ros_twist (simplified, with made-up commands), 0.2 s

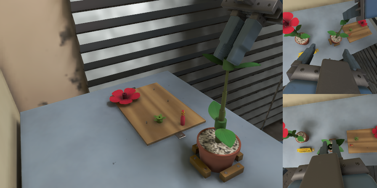R 613 -56 264, 56 -7 -83, -13 -99 0, 18. L 536 91 258, 51 -48 -72, -69 -73 0, 94. Base. Camera 958 144 411, -51 -70 -50, -78 63 -7

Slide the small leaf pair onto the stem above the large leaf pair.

right_twist: {linear: {x: 0.002, y: 0.001, z: -0.086}, angular: {x: 0.00, y: 0.00, z: 0.00}}
right_gripper: {position: 0.014}
left_twist: {linear: {x: 0.000, y: 0.000, z: 0.000}, angular: {x: 0.00, y: 0.00, z: 0.00}}
left_gripper: {position: 0.094}
cmd_vel: {linear: {x: 0.000, y: 0.000}, angular: {z: 0.00}}
